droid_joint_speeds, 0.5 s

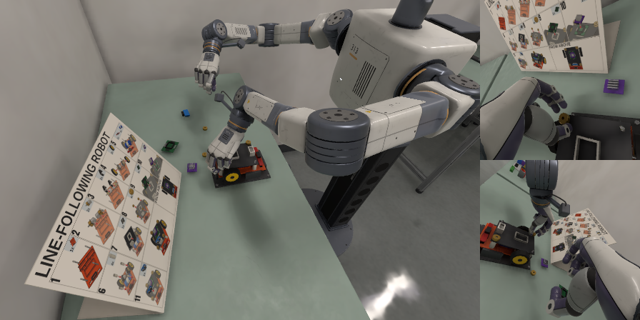R joints 49 59 -42 103 107 -59 -41, 538 -200 188, 12 31 -94, 35 87 34, 27, tips 17 18 106, 16 76 107, 6 44 74, -10 40 66, -22 39 59. L joints 94 16 -110 99 58 -89 123, 558 49 87, 1 -1 -100, -83 -56 0, 26, tips 15 -26 125, 24 -67 125, 6 -67 126, -10 -40 66, -22 -39 59. Torso joints 721. Base. Camera 646 549 657, -20 -65 -73, -97 25 4

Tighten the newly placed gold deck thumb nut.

[0.01, 0.00, 0.01, 0.01, 0.00, -0.01, 0.02, 0.72, 0.000, 0.000, 0.000, 0.000, 0.000, 0.000, 0.000, 0.000, 0.000, 0.000, 0.000, 0.000, 0.000, 0.000, 0.000, -0.08, -0.20, 0.12, -0.39, 0.34, -0.40, 0.54, 0.74, 0.000, -0.002, -0.002, 0.000, 0.000, 0.000, 0.000, 0.000, 0.000, 0.000, 0.000, 0.000, 0.000, 0.000, 0.000, -0.008, 0.000, 0.000, 0.000]
